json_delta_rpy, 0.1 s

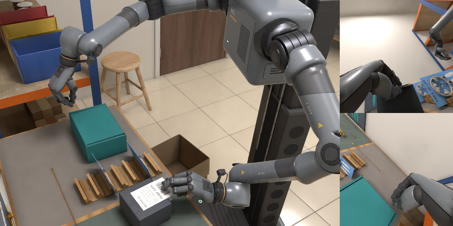R 689 -63 978, -22 -12 -97, 86 44 -25, 0, tips 16 43 122, 24 54 125, 6 51 125, -13 51 121. L 412 289 877, 91 -25 -33, -38 -16 -91, 1, tips 17 -39 124, 24 -53 125, 6 -59 125, -13 -40 66. Base. Camera 567 981 1677, -18 -78 -60, -98 20 3

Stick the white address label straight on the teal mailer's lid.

{"left": {"position": {"x": -0.7, "y": -0.1, "z": 4.5}, "grip": 0.00}}
